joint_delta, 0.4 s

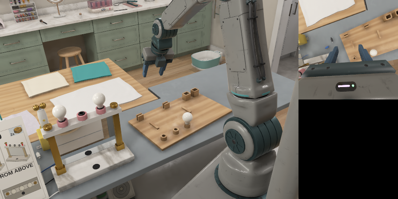R joints 16 12 0 116 4 27 8, 547 -136 289, 41 -9 -91, -44 -89 -11, 60. Torso joints 602. Camera -158 560 759, 62 -59 -51, -71 -70 -5

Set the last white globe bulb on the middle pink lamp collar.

R604569504509514563292500
